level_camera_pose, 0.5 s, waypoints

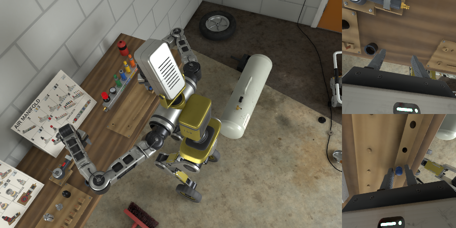R -292 1382 1001, 0 100 0, 100 0 3, 30. L -606 1277 557, 0 100 0, 46 0 89, 70. Base. Camera 2234, -10 86 50, 99 12 0
R427846500500600500600500503030 L349819389500600500546500589070 B500500500

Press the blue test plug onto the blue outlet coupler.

R427846500500600500600500503000
